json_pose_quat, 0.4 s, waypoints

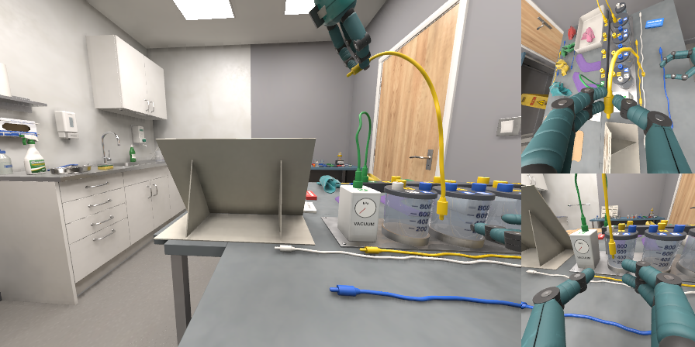R 527 -270 121, 92 34 -17, 35 -94 1, 38, tips 0 -28 145, 12 27 147, -12 28 146. L 623 -82 414, 46 -54 -71, -88 -15 -45, 6, tips 0 14 144, 12 -9 146, -12 -11 146. Base. Camera 198 22 240, 96 24 -14, 24 -97 0
{"right": {"position": [0.527, -0.270, 0.121], "rotation": [0.110, -0.751, -0.138, -0.636], "gripper": 0.038, "thumb": [0.000, -0.028, 0.145], "index": [0.012, 0.027, 0.147], "middle": [-0.012, 0.028, 0.146]}, "left": {"position": [0.623, -0.082, 0.414], "rotation": [0.033, 0.655, -0.652, 0.380], "gripper": 0.006, "thumb": [0.000, 0.014, 0.144], "index": [0.012, -0.009, 0.146], "middle": [-0.012, -0.011, 0.146]}, "base": [0.000, 0.000, 0.000]}

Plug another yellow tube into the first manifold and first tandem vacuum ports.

{"right": {"position": [0.582, -0.260, 0.130], "rotation": [0.093, -0.750, -0.154, -0.637], "gripper": 0.036, "thumb": [0.000, -0.026, 0.145], "index": [0.012, 0.025, 0.146], "middle": [-0.012, 0.025, 0.146]}, "left": {"rotation": [0.034, 0.655, -0.652, 0.381], "gripper": 0.000, "thumb": [0.000, -0.012, 0.130], "index": [0.012, 0.011, 0.135], "middle": [-0.012, 0.011, 0.135]}}
